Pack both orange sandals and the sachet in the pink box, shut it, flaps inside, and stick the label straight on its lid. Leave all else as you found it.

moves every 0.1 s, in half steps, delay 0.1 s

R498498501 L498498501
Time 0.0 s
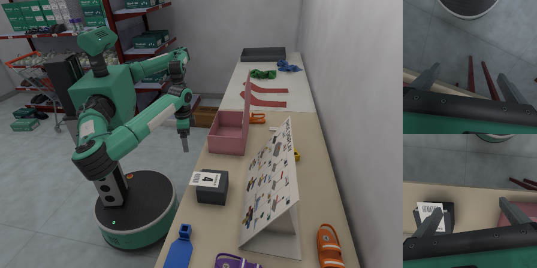C534 R473646457500600500500500600110e413605386 L459654561500600501501499600110e458609653

R507490471493508493500
R521476425483522482500
R530466395477532477500
R531462386475534474500
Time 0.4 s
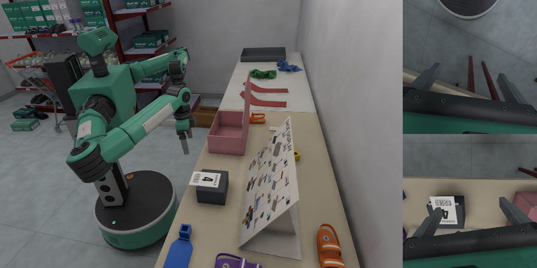C534 R476643447508599492511507599110e409606385 L459654561500600501501499600110e458609653

R531462386475532474500
R530462385473534475500e469500490
R530462385473534475500
R530460385472534473500
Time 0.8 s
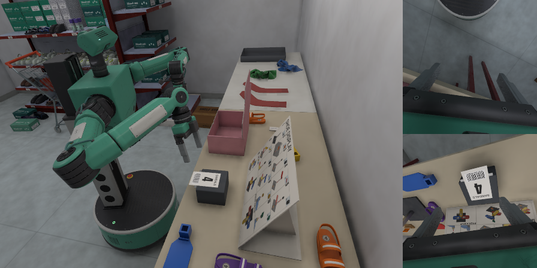C534 R483636422521593471538520591110e401607382 L459654561500600501501499600110e458609653

R530460385474534472500
R528460386474534472500
R520468416479524480500
R508484463
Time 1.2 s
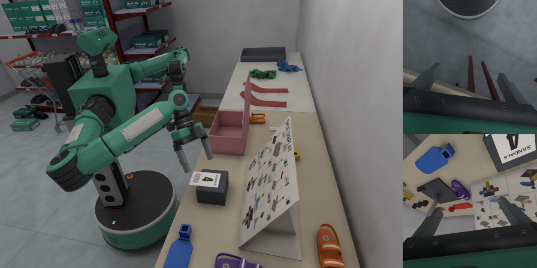C534 R490628398528581449562525574110e397608380 L459654561500600501501499600110e458609653

R501494494496502498500
hold
hold
hold
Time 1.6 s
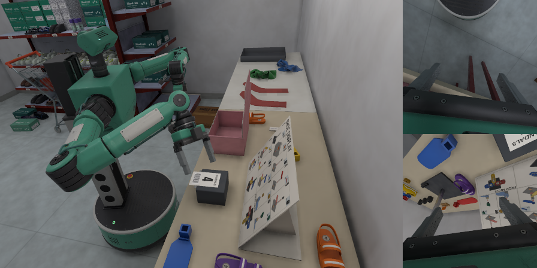C534 R490627395528579446564526572110e396608380 L459654561500600501501499600110e458609653

hold
R496496505
hold
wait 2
B501502496
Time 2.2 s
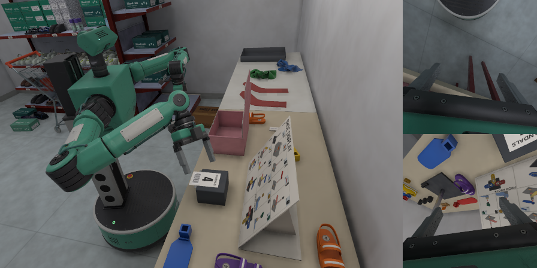C534 R490627395528579446564526572110e396608380 L459654561500600501501499600110e458609653

B502509486
B505518472
B508527459
B511533448
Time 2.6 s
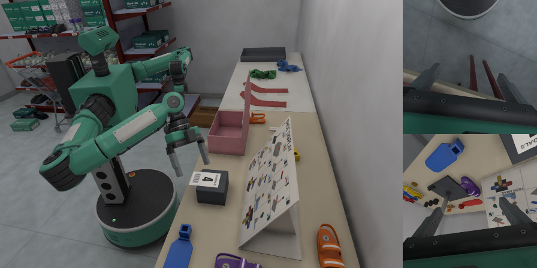C534 R483627393525579445568526568110e391608383 L461654560500600501507499600110e464609653

B512539438
B514543431
B515546426
B516547425
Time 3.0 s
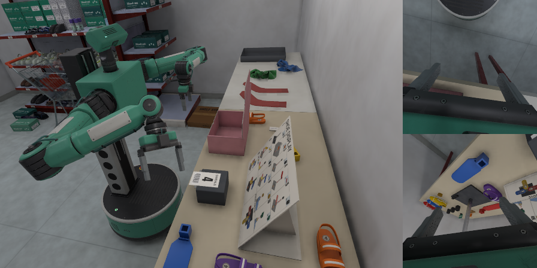C534 R459627388514579441580526554110e368608395 L469654556500600501525499597110e488609648

L499500503 B515546427
B514543431
B513538438
B511533447
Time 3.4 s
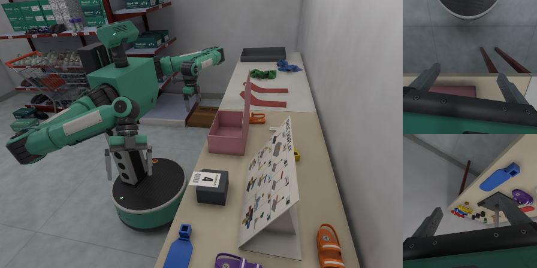C534 R432627389501579439590526536110e343608415 L477654551500600501545499589110e516609635

B508526459
B505517472
B502508486
hold
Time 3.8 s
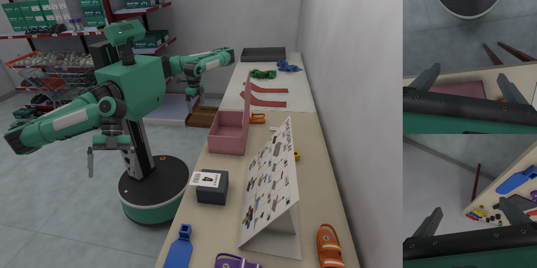C534 R418627391495579439593526526110e331608429 L481654547500600501555499584110e530609625

hold
hold
hold
L539496532493516497500
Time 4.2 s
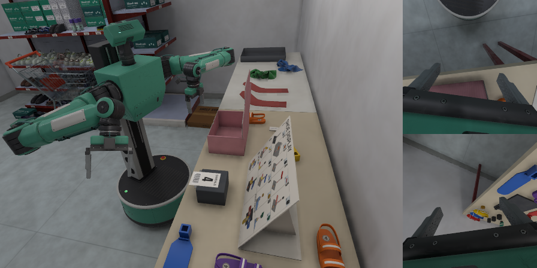C534 R417627391495579439593526526110e330608429 L481654547500600501555499583110e531609625

L577492559485534496500
L593490572481540494500
L592490570483542492500
L591490566484542491500
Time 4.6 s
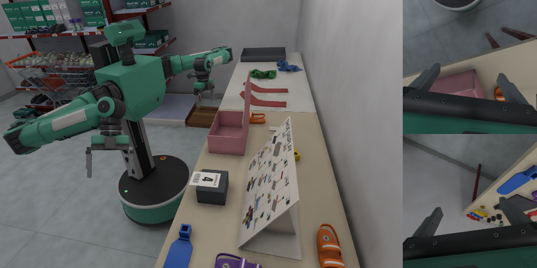C534 R418627391495579439593526526110e331608429 L497653558502599490573505568110e530612646

L592490560483542492500
L598492554483542492500e456514605
L603496544482544491481e460512583
L606502527482546491500e471512556
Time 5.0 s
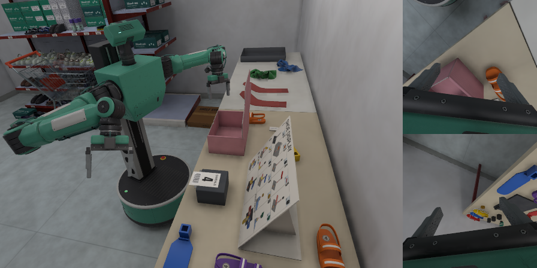C534 R417627391495579439593526526110e330608429 L517651570502597476591509541109e522616672

L610506512480546492473
L610508495481544494500
L608510481483542492480
L606514471482542491500
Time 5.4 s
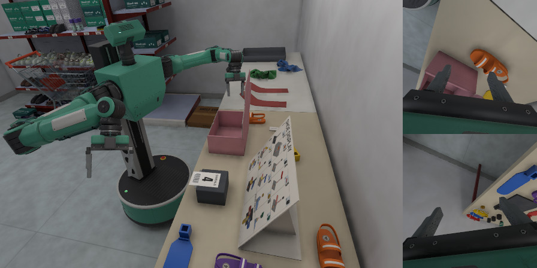C534 R418627391494579439593526526110e331609429 L541653571495593463599508508061e517619680

L605516466482542491481
L604516465483540492500e529518439
L597514468485538493500e530512431
L559508479491524494500
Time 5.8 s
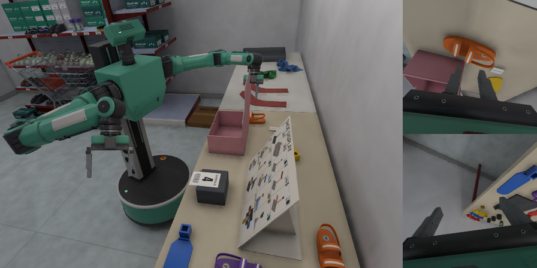C534 R418627391494579439593526526110e330608429 L564656564487588454597503477032e522624670

hold
L496496498
L496498501499500498500
hold
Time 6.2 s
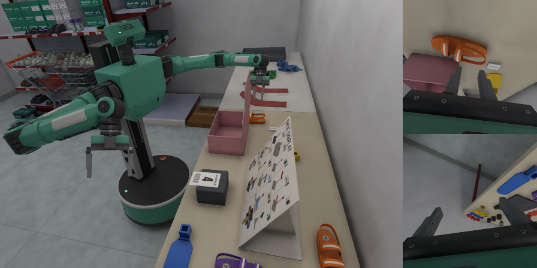C534 R417627391495579439593526526110e330608429 L569657562485587452596500470032e524625665

hold
hold
hold
L497496499
L497494499
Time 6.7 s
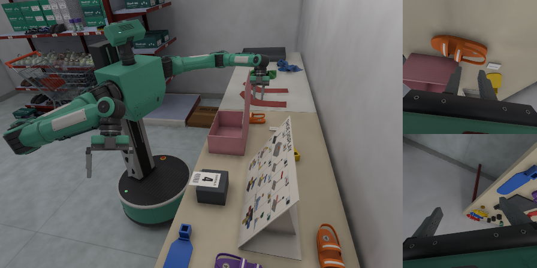C534 R418627391494579439593526526110e330608429 L569657562485587452595500470032e524625665

hold
hold
hold
L469530494500500500503
L443562484500502500500
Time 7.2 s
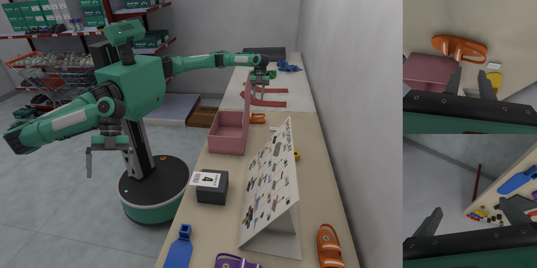C534 R418627391494579439593526526110e330608429 L569657562485587452595500470032e525625664

L447580473
L466578465
L481562469
L491540480
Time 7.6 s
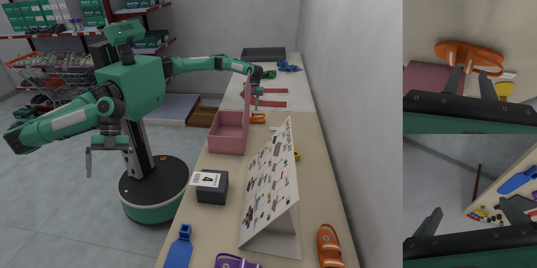C534 R417627391494579439593526525110e330608429 L559672556485587452595500469035e524631665

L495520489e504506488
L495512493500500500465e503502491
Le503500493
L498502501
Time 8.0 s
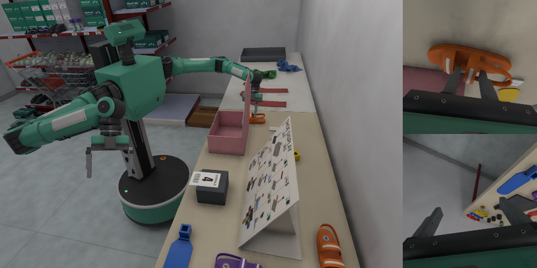C534 R418627391495579439593526526110e330608429 L558678553485587452595500469034e524633663

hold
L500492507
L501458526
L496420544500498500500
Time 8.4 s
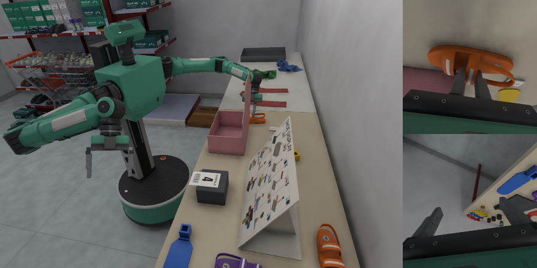C534 R418627391494579439593526526110e330608429 L558678553485587452595500469018e524633663

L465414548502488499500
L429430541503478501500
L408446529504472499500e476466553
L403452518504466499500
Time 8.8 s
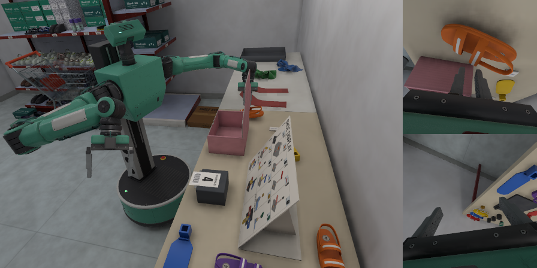C534 R418627391494579439593526526110e330608429 L551663562489587452598500478014e520627674

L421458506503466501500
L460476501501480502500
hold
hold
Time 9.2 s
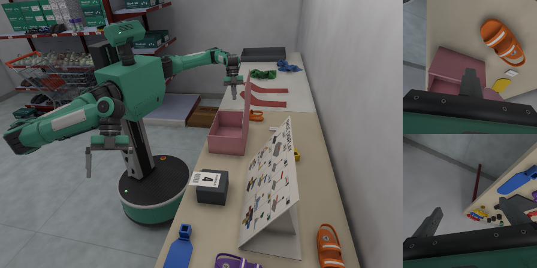C534 R417627391495579439593526525110e331609429 L536655564500588453600499499000e517622680

L532508507508522497535
L562518513518542495500
L578524514523552494500
L576526516521552495500
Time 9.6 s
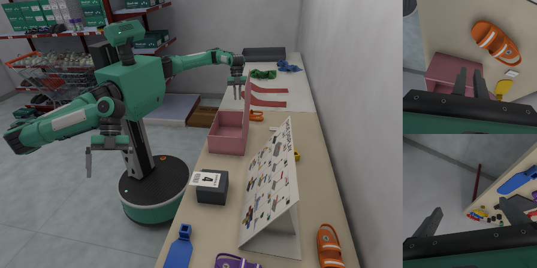C534 R417627391495579439593526525110e331609429 L543657565495591459599498484025e519622676

L566532511518546495500
L552542505515538494500
L525560495509522496500
L503572486506508498500e507522475
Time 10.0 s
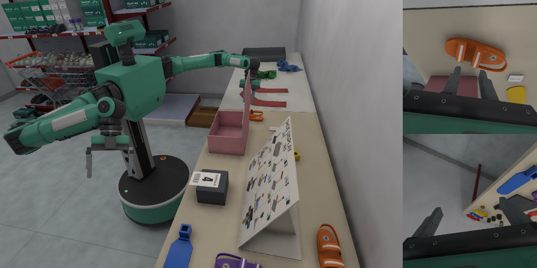C534 R418627391494579439593526526110e331609429 L557664567487596475587500451035e524624665

L493562486e504514485
L492540488499500498500
L494524495
L496514498500500500465
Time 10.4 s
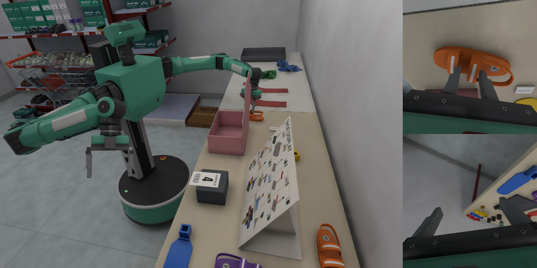C534 R418627391494579439593526526110e330609429 L557677564486597478585500448035e525627662

hold
L499510498
hold
L497496502
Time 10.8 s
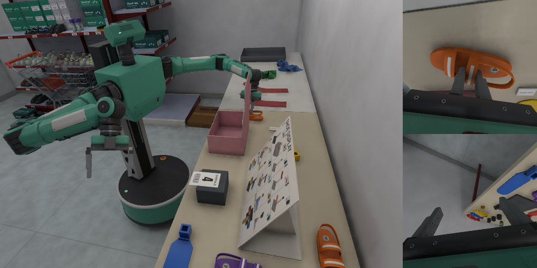C534 R418627391494579439593526526110e331609429 L557678563486597478585501448018e526628661

L495464513
L493426525499496498500
L467414525499484498500
L434424521500472500500
